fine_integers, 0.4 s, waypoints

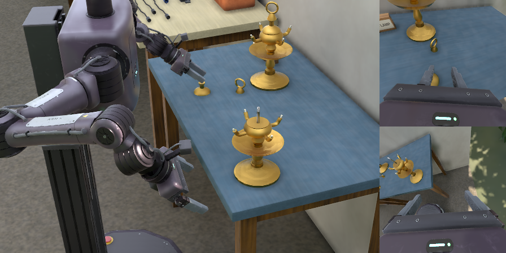R 294 -492 1065, 57 37 -73, 24 -93 -28, 110. L 332 397 880, 78 -8 -63, -10 -99 0, 43. Base. Camera 307 -1537 1910, -1 84 -54, 100 -1 -4
29369,-49185,106452,-26274,-1988,-9091,11000,33200,39667,88018,27925,-1477,13374,4341,0,0,0

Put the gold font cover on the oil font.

29448,-49240,106407,-26278,-1989,-9098,11000,30212,43675,86820,28100,-734,13587,4341,-23,64,4
